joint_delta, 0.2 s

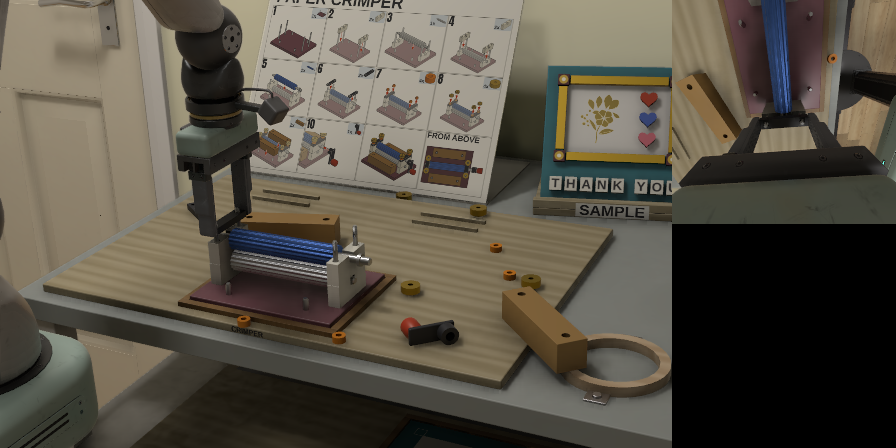R joints 28 12 15 130 -5 38 -99, 394 -85 103, 0 0 -100, -100 0 0, 67. Torso joints 470. Camera -659 -831 611, 81 45 -38, 47 -88 -5

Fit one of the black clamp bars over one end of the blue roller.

R499506499502497492503495
